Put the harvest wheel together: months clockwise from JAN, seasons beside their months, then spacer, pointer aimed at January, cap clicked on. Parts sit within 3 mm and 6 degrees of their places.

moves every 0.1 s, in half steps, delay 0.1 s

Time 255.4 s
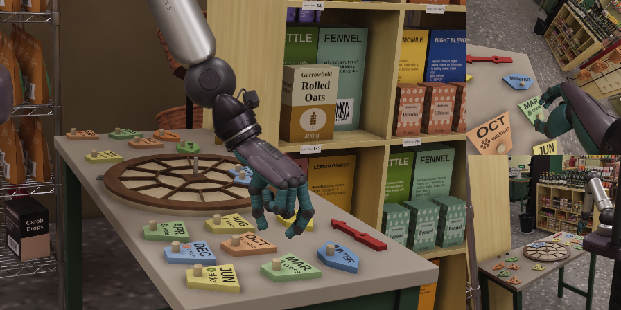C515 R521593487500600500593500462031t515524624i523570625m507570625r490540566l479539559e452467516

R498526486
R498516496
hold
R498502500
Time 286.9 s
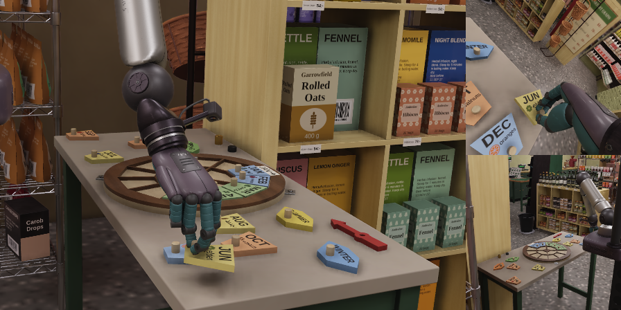C515 R491594479500600500559500419005t515535624i524554626m506556625r490540561l479540555e453467537

R475462606500572494500t501511497m500494498l500500498
R475476616498580494500t501512496m500494497r500501497l500500498e435584735
R472486626496588494500l500501498e421606717
R470492634494596494500
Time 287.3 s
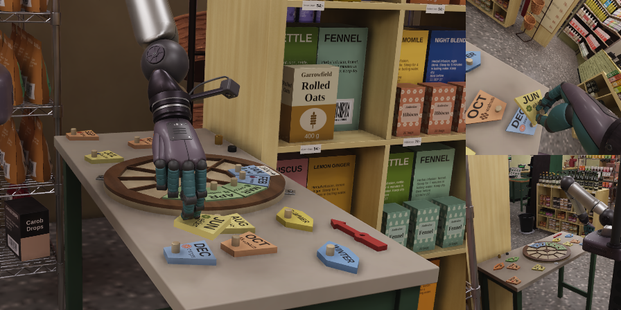C515 R487588496503600500523499403005t515535624i524554626m507556625r490540558l479540552e446473572

R468496642494602494500r499501499l500501499
R466498646494606494500
R466498648494608496500
R466500648494608498500r500502499
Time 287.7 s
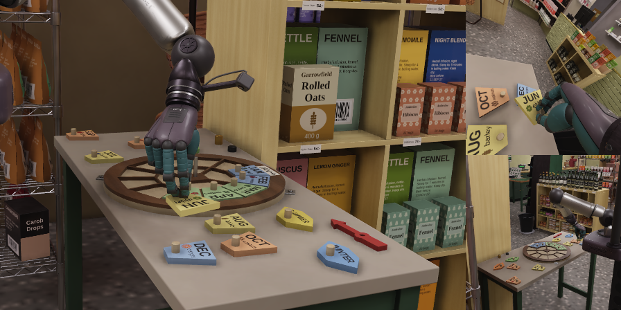C515 R482588519505600495466497406005t515536624i524554626m507556625r490541556l478542551e432489599

R466500650494606500500
R466502648494606502500
R466504648494606502500
R468510644494606504500
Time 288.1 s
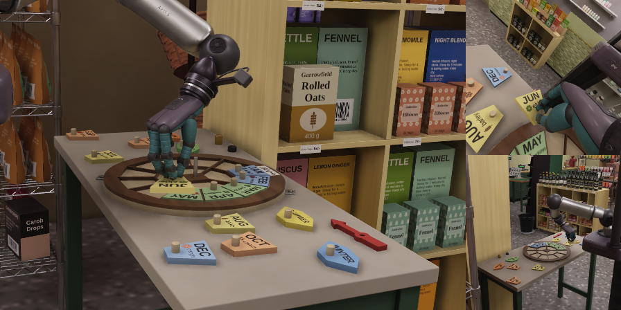C515 R476588543502599489419495441005t515536624i524554626m507556625r490543556l478542551e428497605

R470518634494598504500
R475528612496584506500e520526494
R481534582498562504500
R489534546500538502500
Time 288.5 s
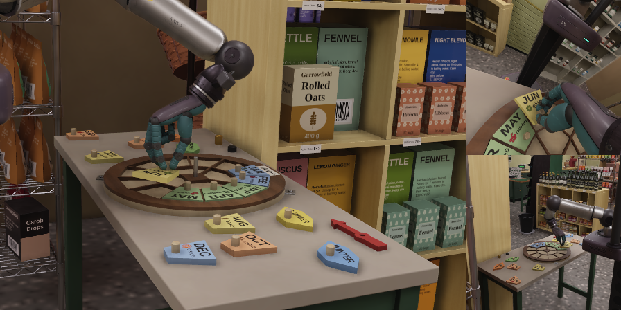C515 R472591565494599487401492490005t515536624i524554626m507556625r490543556l478542551e430500604

R494530520
R496520504
R498512500
hold
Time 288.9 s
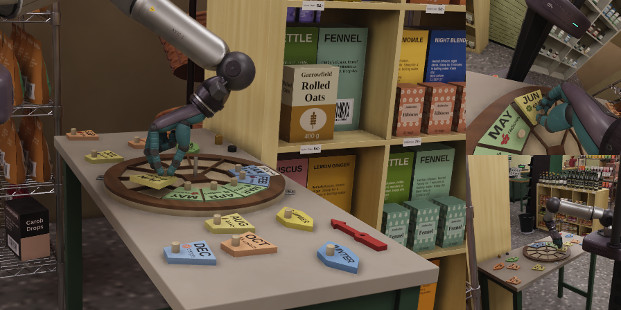C515 R471596569492599487400492502005t515536624i524554626m507556625r490543556l478542551e432503604

hold
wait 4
R500500496
hold
hold
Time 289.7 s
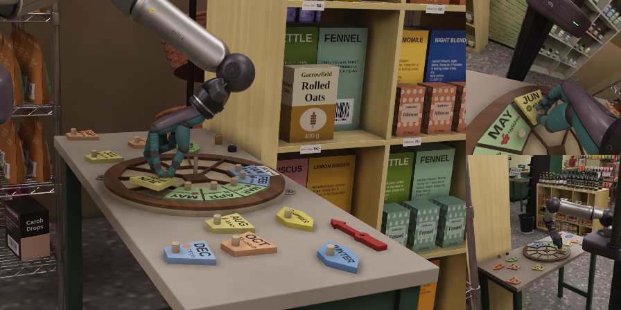C515 R471596569492599488400492502005t515536624i524554626m507556625r490543556l478542551e432503604

R500498496
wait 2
R498504496498498502500
R498510496496496504500
R500514498494496504500
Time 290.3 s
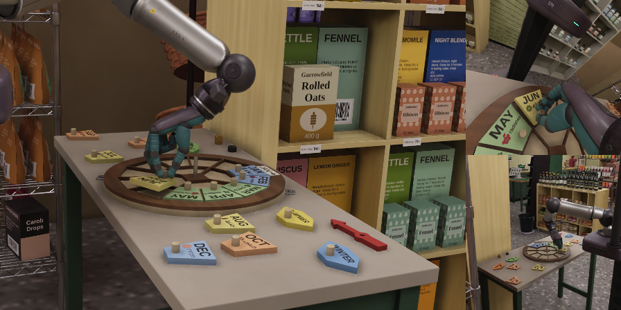C515 R471597569491599487400491501005t515536624i524554626m507556625r490543556l478542551e432503603

R500514498
R502512500
R502508500502498500500
R500506498508500494500
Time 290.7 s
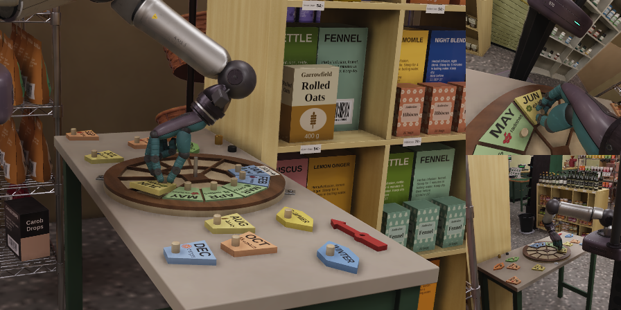C515 R471599569490598485401490500005t515536624i524554626m507556625r490543556l478542551e433506604

R496506494514500490500
R496504492516500490500i498493497
R496502494512500492500
hold
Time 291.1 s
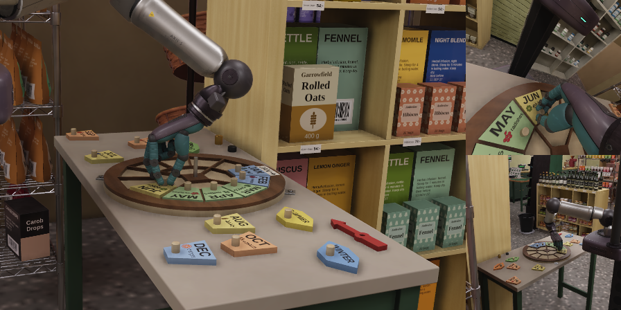C515 R471600568495600492400495499004t515536624i524554625m507556625r490543556l478542551e433504603

R498500496t501510497i498494498m499495498
R498500498502500498500t501508498i499495498
hold
hold
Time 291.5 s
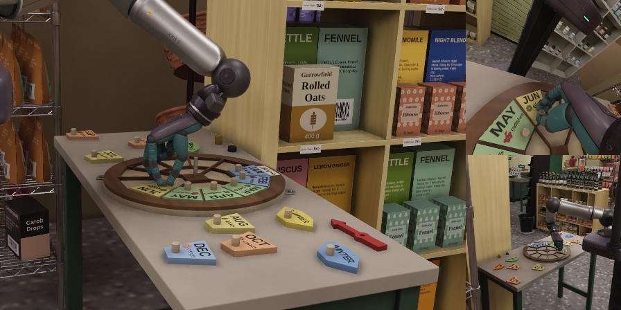C515 R470600568496600493400496499005t515535624i524554626m506556625r490543556l478542551e432503603

hold
R500502498t500504499i499497499m500498499
Rt499500500i499500500m500501500
Rt500498500i500502500m500502500
R500498498t500495500i500504500m500504500
R498490498t500489500i500514500m500511500r500499502l500499501
R498476498500498500500t500485500i500518500m500515500r500497503l500500503
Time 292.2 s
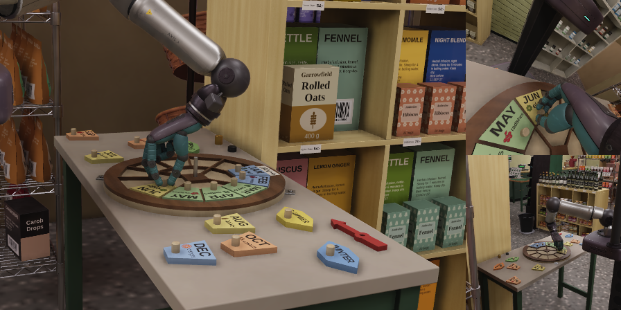C515 R471600568496600494400496499010t515533624i524557626m506559625r490543556l478542551e432503603

R492452504500490500500t500491500i500512500m500510500r500499505l500499503
R486434512500476500500t500497500i500504500m500504500r500499503l501498506e458462517
R472434528502454500500t500502500i499499500m500499500r500501505e428460531
R463448542502432500500r500499505l500500503e404466541
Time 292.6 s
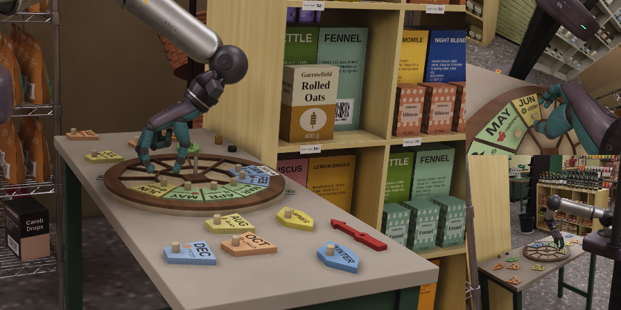C515 R469593570497600493400496492034t515522624i524571626m506571625r490541561l478540556e429499604

R453468555502416500500r500499505l500500502
R449484561500408500500r500500502
R447494563502404500500r500500501
R445498563502404500500
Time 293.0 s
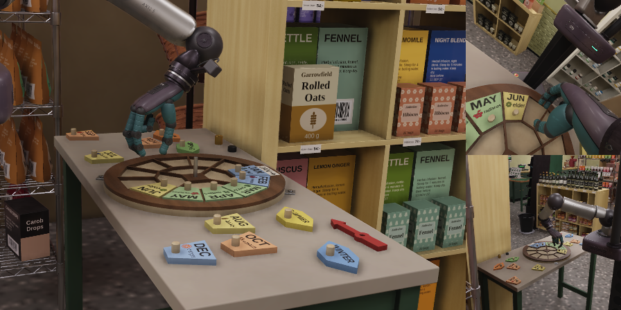C515 R462588579500600494415497448031t515524624i523570626m506570625r490540566l478539559e412493611

R445498563502402502500
R445498563502402502500e364484510
R445498563502402502500
R445498563502402502500
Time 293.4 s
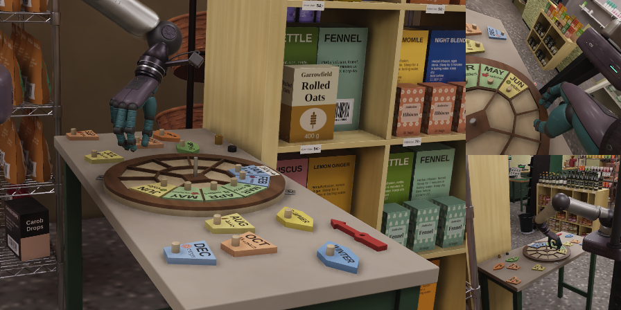C515 R453588589502600496455498411031t515524624i523570626m506570625r490540566l478539559e391489615

R447498563502402500500
R447500563500404500500
R447500563500404502500
R447498563500404502500
